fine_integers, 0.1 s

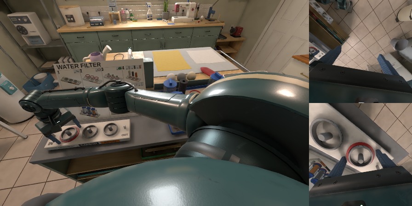R 564 32 920, 0 1 -100, -21 98 1, 90. L 330 419 1206, 0 0 -100, 0 100 0, 110. Base. Head -45 46. Camera 86 -57 1403, 49 -49 -72, -71 -71 0
56423,3250,92046,-3350,31202,113,8978,33000,41902,120640,-25,31409,-6,11000,0,0,0,-7838,7979

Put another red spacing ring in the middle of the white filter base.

56424,3247,92446,-3338,31216,149,9578,33012,41890,120625,-25,31409,-5,11000,0,-1,0,-7823,7979
